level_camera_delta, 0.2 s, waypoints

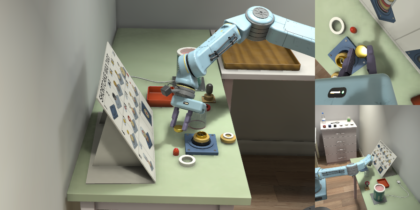R 65 717 1274, -28 82 -50, -87 1 50, 30. Camera 782, 1 46 89, 100 -1 0

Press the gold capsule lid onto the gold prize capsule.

R530492495500516500494
